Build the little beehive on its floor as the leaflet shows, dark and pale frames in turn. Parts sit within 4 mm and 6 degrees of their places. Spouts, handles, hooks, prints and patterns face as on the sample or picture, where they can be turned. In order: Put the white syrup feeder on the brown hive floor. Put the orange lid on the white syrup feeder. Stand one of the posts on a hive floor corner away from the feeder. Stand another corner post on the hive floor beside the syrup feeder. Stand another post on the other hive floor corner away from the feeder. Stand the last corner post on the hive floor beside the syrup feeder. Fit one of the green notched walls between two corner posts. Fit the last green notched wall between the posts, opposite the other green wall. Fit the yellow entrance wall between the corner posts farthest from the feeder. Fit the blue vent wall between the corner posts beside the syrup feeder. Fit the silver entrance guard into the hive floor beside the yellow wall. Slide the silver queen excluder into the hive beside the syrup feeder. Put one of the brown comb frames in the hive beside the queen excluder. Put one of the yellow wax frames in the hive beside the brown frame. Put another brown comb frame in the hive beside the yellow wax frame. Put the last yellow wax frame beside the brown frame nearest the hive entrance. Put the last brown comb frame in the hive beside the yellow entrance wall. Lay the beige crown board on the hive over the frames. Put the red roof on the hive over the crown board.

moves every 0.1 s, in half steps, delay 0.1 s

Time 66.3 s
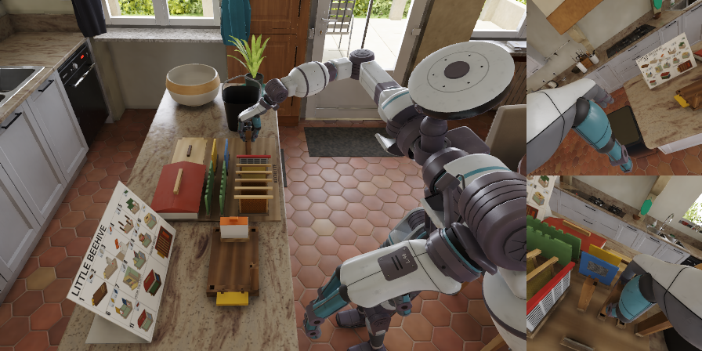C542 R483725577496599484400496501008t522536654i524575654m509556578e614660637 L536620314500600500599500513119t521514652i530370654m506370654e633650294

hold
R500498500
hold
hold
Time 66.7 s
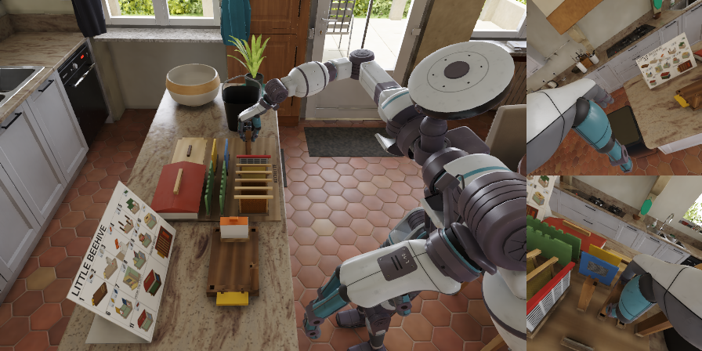C542 R483725577496599484400496501009t522536654i524575654m509556578e614660637 L536620314500600500599500513119t521514652i530370654m506370654e633650294

hold
R500502500499500499500
R499502501497496497500
R500504503497494497500
R500508503
R500510500
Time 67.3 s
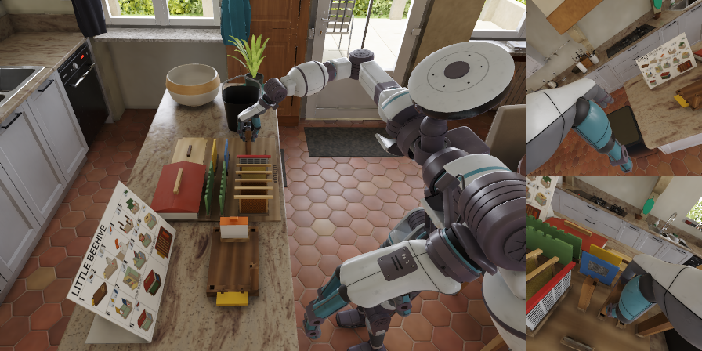C542 R483725578498598482400498499009t522536654i524575654m509556578e614660637 L536620314500600500599500513119t521514652i530370654m506370654e633650294

R501510499
R500510500
R500512500
R500512500
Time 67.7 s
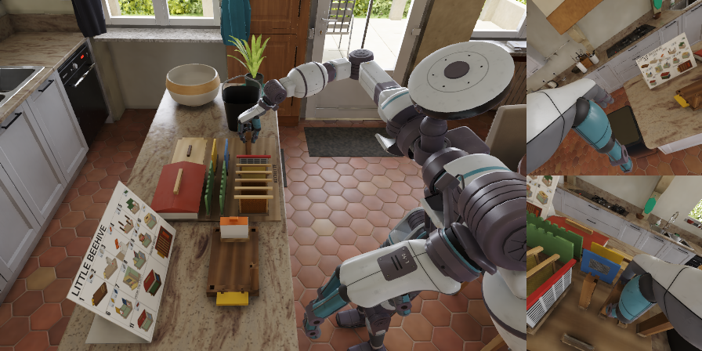C542 R483727578498598482400498499009t522536654i524575654m509556578e613661637 L536620314500600500599500513119t521514652i530370654m506370654e633650294

R500510500
R500510500
R500510500
R500508500
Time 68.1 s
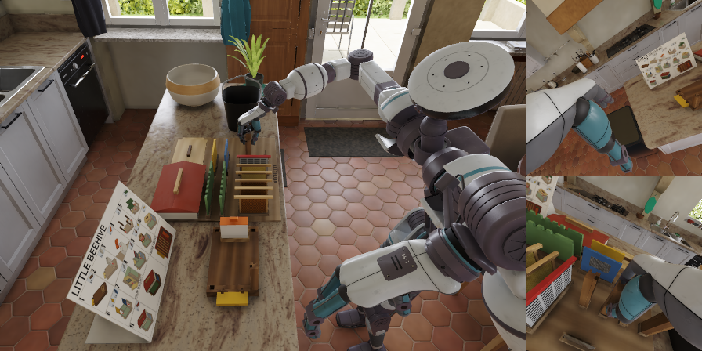C542 R483730578498598482400498499009t522536654i524575654m509556578e613661637 L536620314500600500599500513119t521514652i530370654m506370654e633650294

hold
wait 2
Rt500504499i500497499
Rt500501500i500499500
Rt500499500i500501500
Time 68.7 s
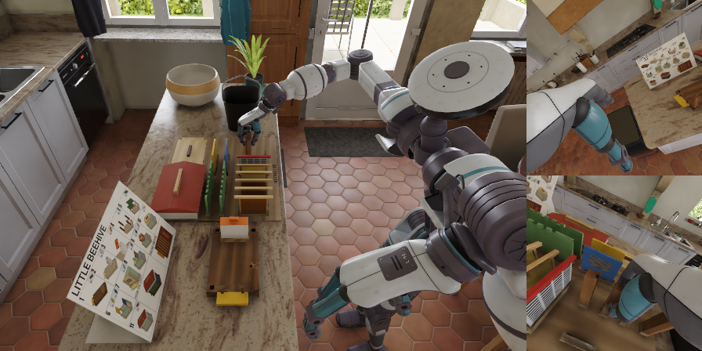C542 R483731578498598482400498499009t521536654i524575654m509556578e613661637 L536620314500600500599500513119t521514652i530370654m506370654e633650294

hold
Rt500499500i500501500
Rt500499500i500501500
Rt500495500i499505500m500500501
Rt500494499i499508500m500500502
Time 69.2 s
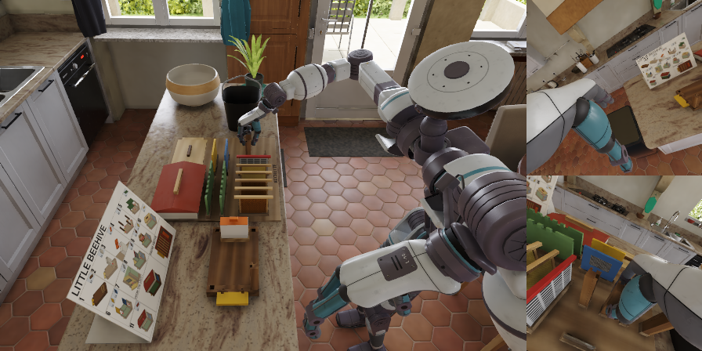C542 R483731578498598482400498499012t521534654i524577654m509556578e613661637 L536620314500600500599500513119t521514652i530370654m506370654e633650294

Rt500496500m500499507
Rt500499500i499504501m500500507
Rm500500507
Ri500501501m500501505
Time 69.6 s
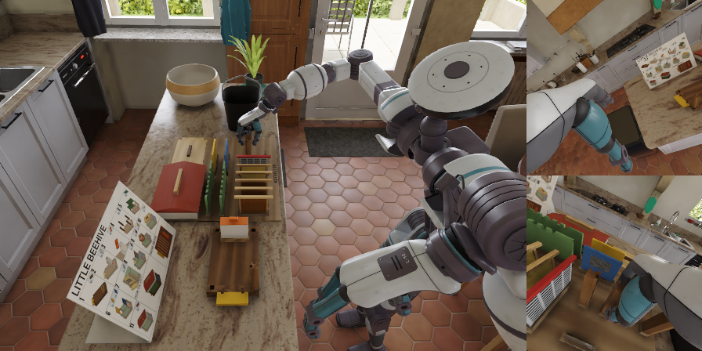C542 R483731578498598482400498499020t521529653i523585654m509555584e613661637 L536620314500600500599500513119t521514652i530370654m506370654e633650294

Rm500500503
Rm500500503
hold
Rm499500502
Rm499500502
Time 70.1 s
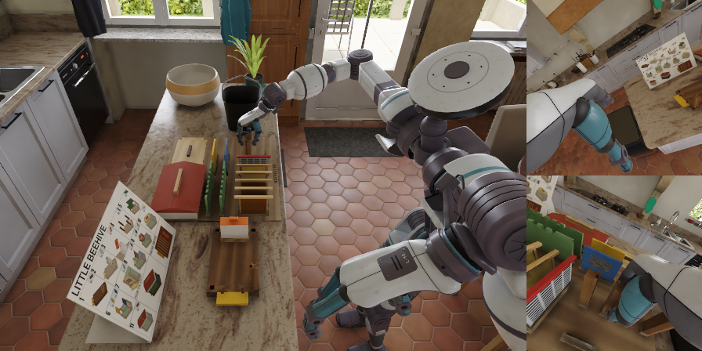C542 R483731578498598482400498499021t521530653i523586655m508555591e613661637 L536620314500600500599500513119t521514652i530370654m506370654e633650294

hold
R500496500m500499502
R500492500
R500486500
R500480500
R500470500501500499500
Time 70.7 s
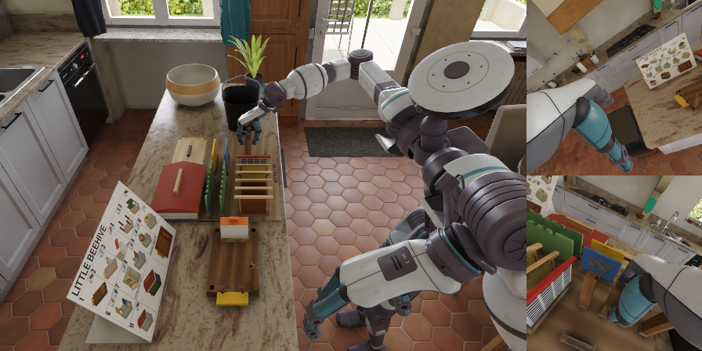C542 R483729578498598482400498499020t521530653i523586655m508554593e613661637 L536620314500600500599500513119t521514652i530370654m506370654e633650294

R501458499504500499500
R499446496510500499500
R499438493523500498500
R498442491527500497500t501501500
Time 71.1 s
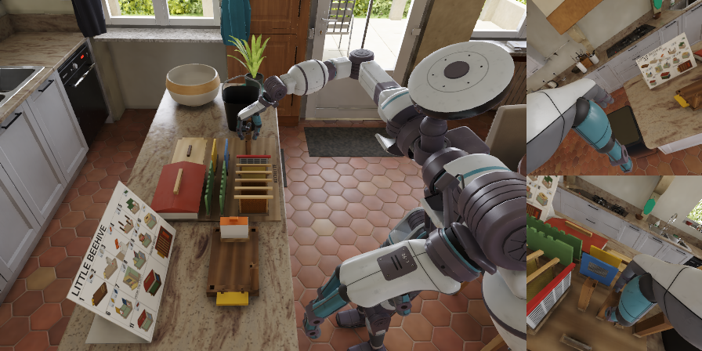C542 R483721578498599485400498499020t521530653i523586655m508554593e613660637 L536620314500600500599500513119t521514652i530370654m506370654e633650294

R499458493521500497500
R499476496511500498500t500501500
hold
hold
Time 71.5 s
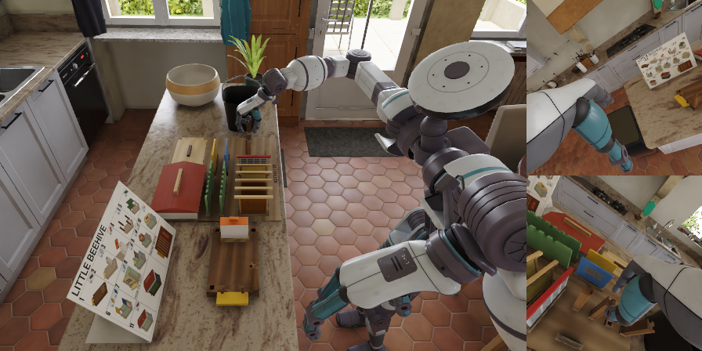C542 R483712577500600500400500499019t522530653i523586655m508554593e608660636 L536620314500600500599500513119t521514652i530370654m506370654e633650294

R501500501
hold
hold
hold
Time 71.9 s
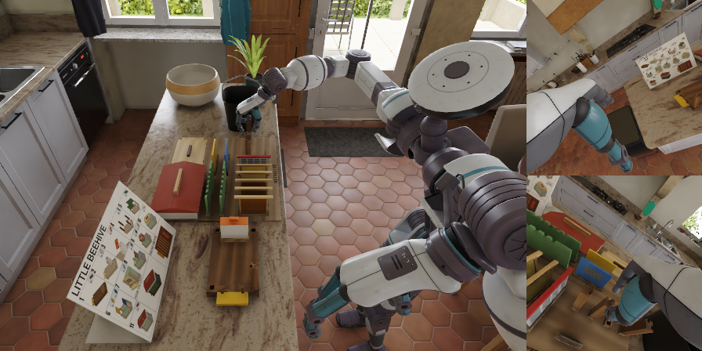C542 R483712577500600500400500499019t521531653i523586655m508554593e609660636 L536620314500600500599500513119t521514652i530370654m506370654e633650294

hold
R499512501
R499526501t500502500i500496500
R500544500t500506500i501493500
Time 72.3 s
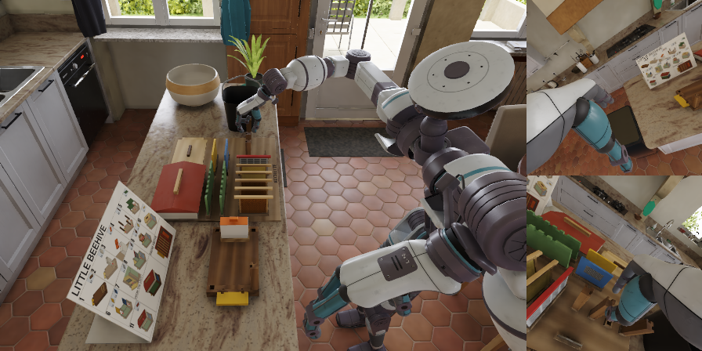C542 R483713577500600500400500499019t521531653i523586655m508554593e608660636 L536620314500600500599500513119t521514652i530370654m506370654e633650294

R500552500i501492500
R500546500t500505500i501492500
R500532500t500505500i501493500
R500518500t500500499i500497499
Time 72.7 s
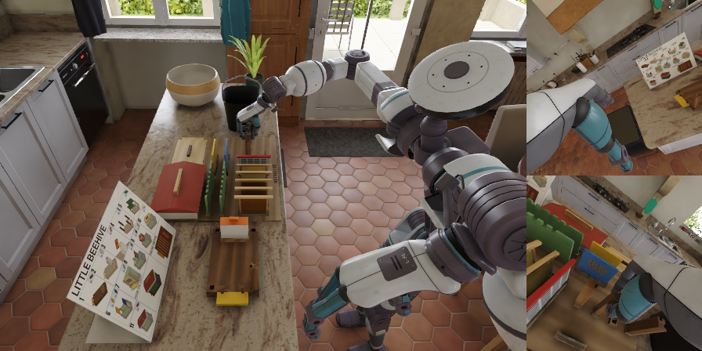C542 R482722577500600500400500499009t522536654i524577656m508554593e608661636 L536620314500600500599500513119t521514652i530370654m506370654e633650294

Rt501507498i501492497m500500498
R500502500t501514496i502487495m500499496
Rt502519494i503483494
Rt502519495m500500496
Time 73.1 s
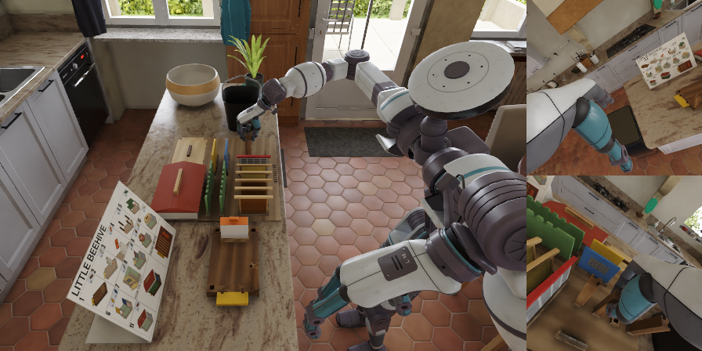C542 R483724577500600500400500499007t521537653i524575655m508554590e608661636 L536620314500600500599500513119t521514652i530370654m506370654e633650294

Rt502518495m500500496
R500498500m500500496
R500490500m500500496
R500478500
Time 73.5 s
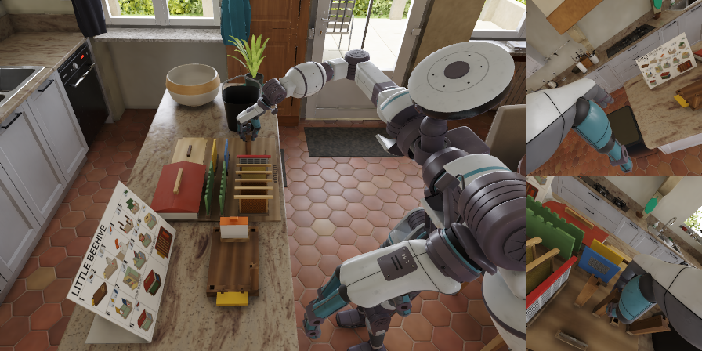C542 R483724577500600500400500499006t521538653i525575655m508554586e608661636 L536620314500600500599500513119t521514652i530370654m506370654e633650294

R500462500m500500496
R500448500
R500426497m500500497
R499408493499498499500m500501498
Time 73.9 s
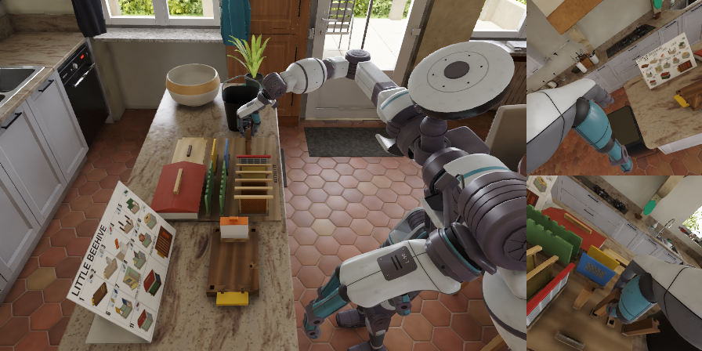C542 R483715577500600500400500499006t521538653i525575655m508554581e609660636 L536620314500600500599500513119t521514652i530370654m506370654e633650294

R498392486500490500500
R499390479500482500500m500502498
R501400469500476500500
R503418459500472500500
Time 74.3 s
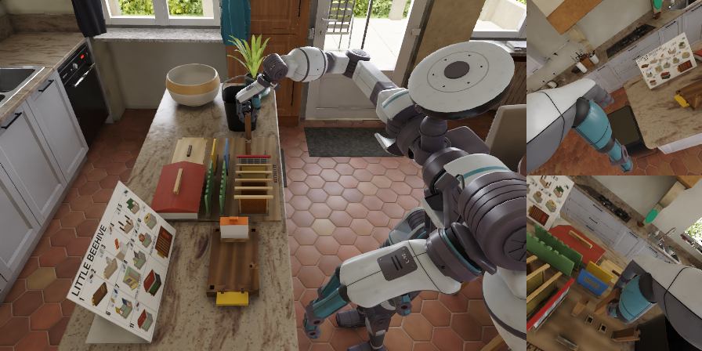C542 R483691573500600499401499488007t521538653i525575655m508556579e605659635 L536620314500600500599500513119t521514652i530370654m506370654e633650294

R503442451500472500500
R502464443500474500500
R503486432500474500500e463494493
R503498424500472500500e463494493
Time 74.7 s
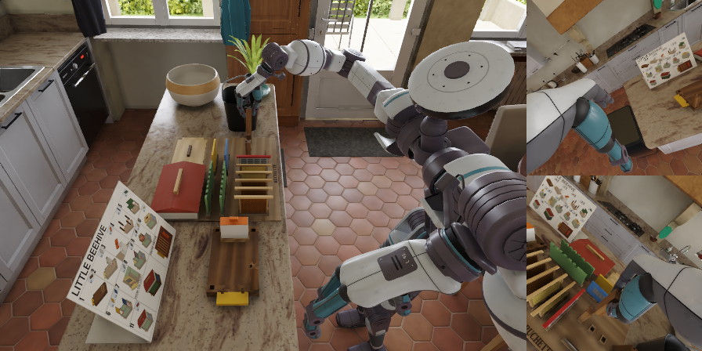C542 R484683563499600500404499472007t521538653i525575655m508556578e600659634 L536620314500600500599500513119t521514652i530370654m506370654e633650294

R505506408500468500500e458492490
R508516397499462499500
R507512387497460500500
R507514387497460500500
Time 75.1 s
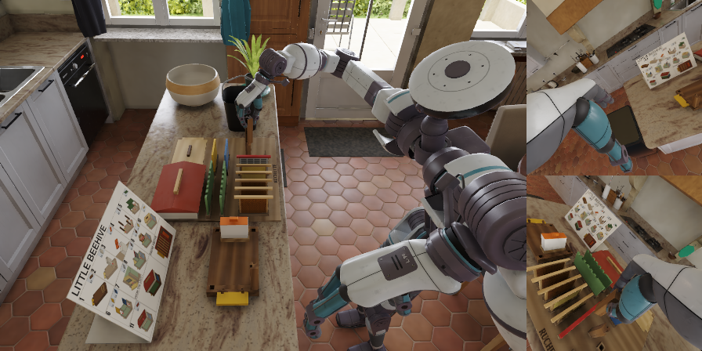C542 R485685541499600500416499446007t521538653i525575655m508556578e589657631 L536620314500600500599500513119t521514652i530370654m506370654e633649294

R507516387499460501500
R507514387499458501500e428498469
R509514389499458501500e426494464
R507514387497460500500e422498460
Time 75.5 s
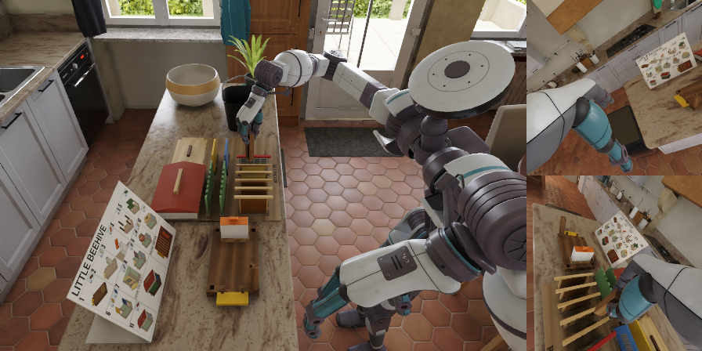C542 R487688521499600500432499427007t521538653i525575655m508556578e578658626 L536620314500600500599500513119t521514652i530370654m506370654e633650294

R507514387497460500500e420500454
R507516387499458499500t504518495i502484495
R507512387499458501500
R509516389499460501500
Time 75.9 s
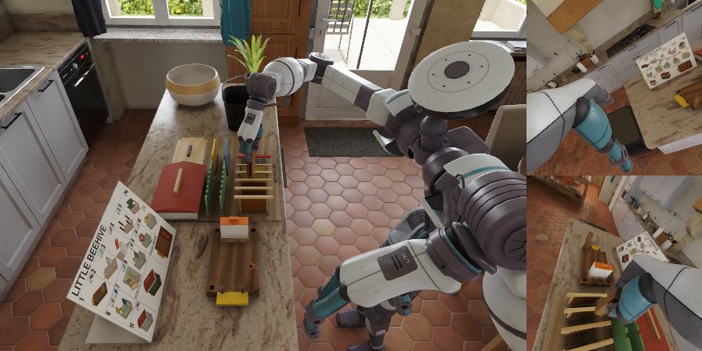C542 R489691495499600499460499409007t522538653i524575655m508556578e557658614 L536620314500600500599500513119t521514652i530370654m506370654e633650294

R509514389497460500500e419506433
R509514391497462500500e422506430
R505520400499464501500e428510428
R506536413499468501500e438520432
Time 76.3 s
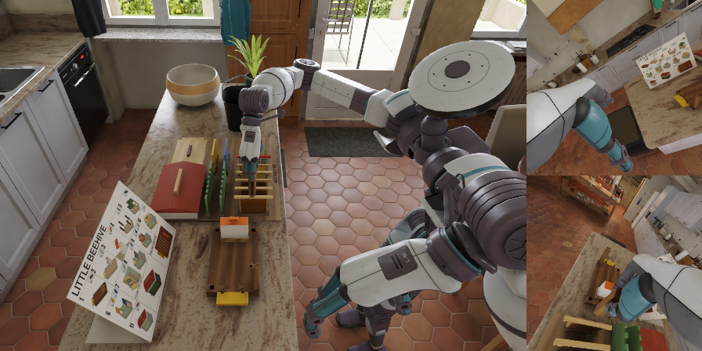C542 R490695473499600498486498401007t522538653i524575655m508556578e541660599 L536620314500600500599500513119t521514652i530370654m506370654e633650294

R504548428497474500500e453524446
R504566445499480499500
R504576463500488500500
R501576477499494501500
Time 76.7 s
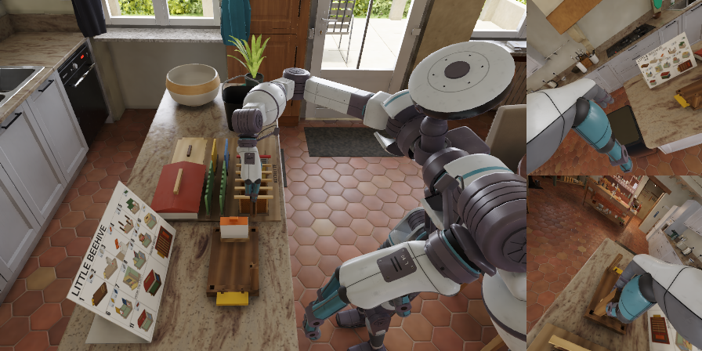C542 R491705461500600498500498400007t522538653i524575655m508556578e534664591 L536620314500600500599500513119t521514652i530370654m506370654e633650294

R502562490
R501540499
R501518499e503502503
R500506500t502517495
